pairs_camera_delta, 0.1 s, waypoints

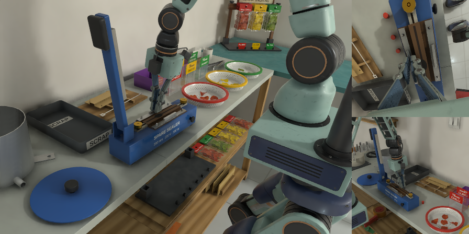R -62 -37 932, -18 82 55, 78 46 -43, 5. Base. Camera 1307, 7 -87 -49

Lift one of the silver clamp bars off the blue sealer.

position x=+0 y=-3 z=-2 rotation rx=+0.2 ry=-0.1 rz=+0.3 grip=-5 | base forward=+0 left=+0 turn_left=+0.0
